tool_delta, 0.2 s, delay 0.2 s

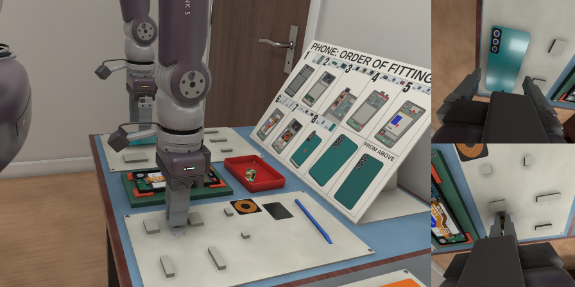R -35 341 512, 1 100 0, 38 0 -93, 9. L -158 319 857, 0 100 0, 39 0 -92, 94. Base. Camera 362, 3 38 92, 100 -8 0

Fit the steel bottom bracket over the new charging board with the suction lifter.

R498488478500500500491 L500500500500500500501 B500500500
